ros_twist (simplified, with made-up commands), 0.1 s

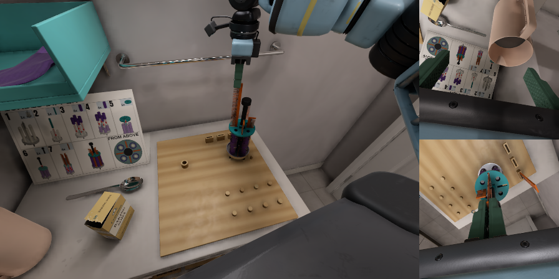R 568 -279 335, 0 -1 -100, 87 -49 0, 3. L 356 348 361, 43 1 -90, 0 100 1, 110. Base. Camera 166 -30 562, 65 -26 -71, -37 -93 0

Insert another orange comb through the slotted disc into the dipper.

right_twist: {linear: {x: -0.004, y: -0.009, z: -0.160}, angular: {x: 0.00, y: 0.00, z: 0.00}}
right_gripper: {position: 0.000}
left_twist: {linear: {x: 0.000, y: 0.000, z: 0.000}, angular: {x: 0.00, y: 0.00, z: 0.00}}
left_gripper: {position: 0.110}
cmd_vel: {linear: {x: 0.000, y: 0.000}, angular: {z: 0.00}}
